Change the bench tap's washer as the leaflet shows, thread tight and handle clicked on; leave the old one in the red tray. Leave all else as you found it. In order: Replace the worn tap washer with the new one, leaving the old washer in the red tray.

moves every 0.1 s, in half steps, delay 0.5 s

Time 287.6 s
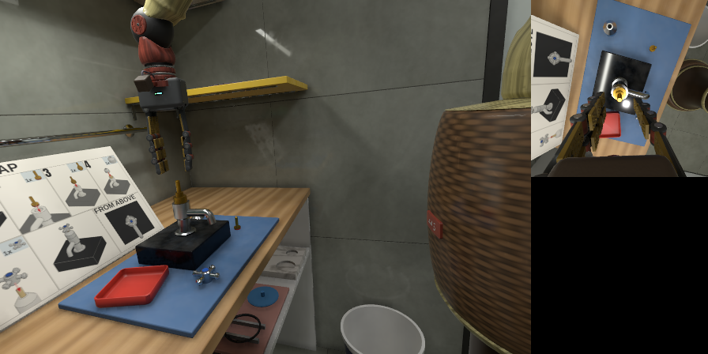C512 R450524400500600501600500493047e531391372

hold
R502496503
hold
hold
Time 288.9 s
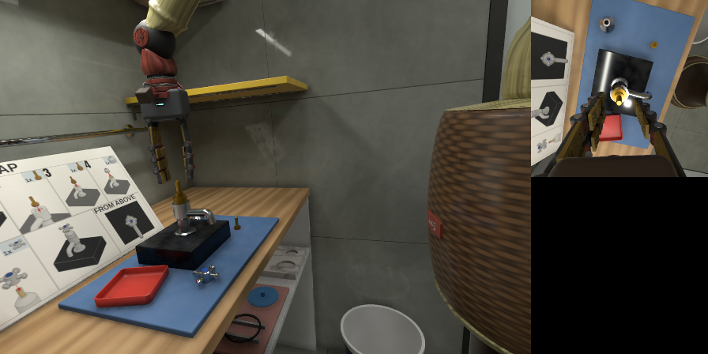C512 R450533401500600500600500494047e528395373

hold
hold
hold
hold
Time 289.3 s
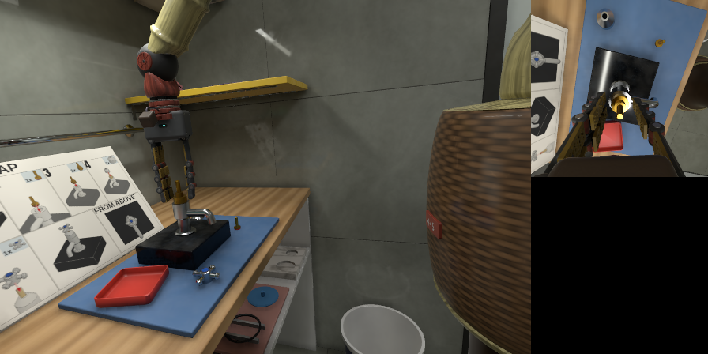C512 R450540401501600500600499494037e525400374

hold
hold
hold
hold
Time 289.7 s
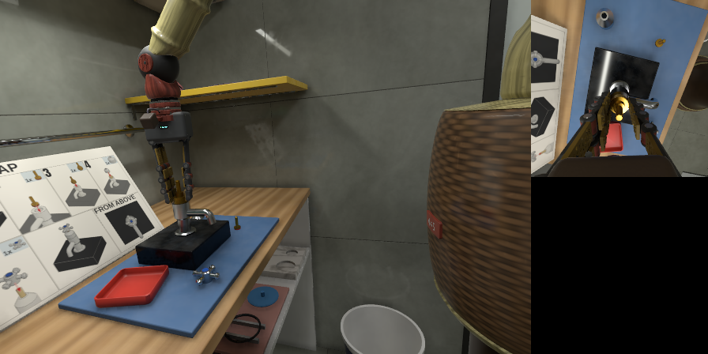C512 R451540401500600500600500494029e525400374

R502496499500454500500
R502496499500408500500
R502496499500384500500
R502496499500382500500
R502496499501382502500
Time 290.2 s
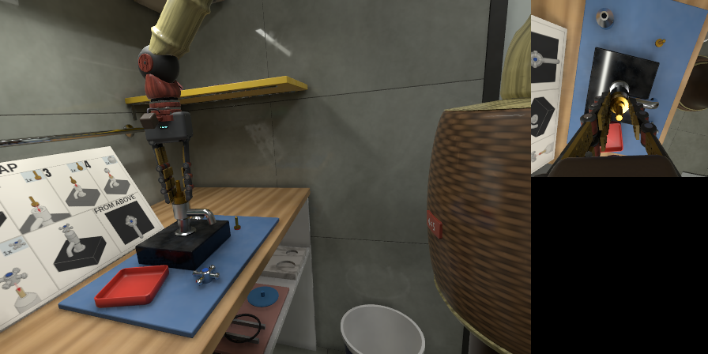C512 R451540401500600500600500494028e525400374

R502496499501384502500
R502496499500384500500
R502496499502384499500
R502496499502382499500
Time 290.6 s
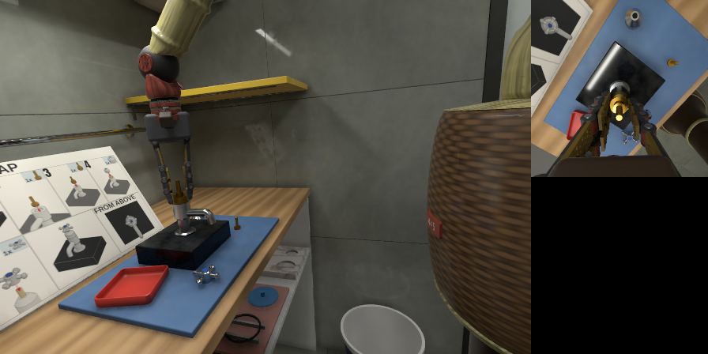C512 R451540401500600500580500561028e525400374

R502496499501382502500
R503496498501384502500
R503496498503384500500
R503496498503384500500
